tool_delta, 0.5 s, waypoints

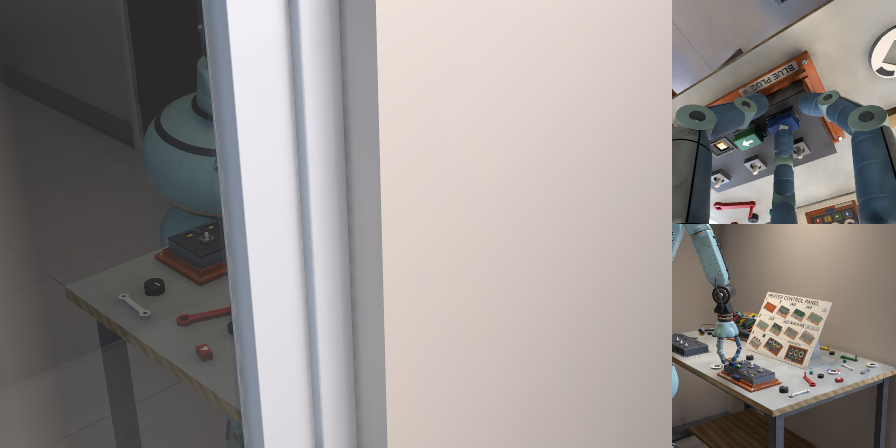R -193 829 1847, 0 100 0, 95 0 -30, 31, tips 0 -24 147, 21 11 147, -21 12 147. Base. Camera 905, -2 44 90, 100 4 0

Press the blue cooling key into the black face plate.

R503498508499500500499t500499500i500500500m500500500 B500500500
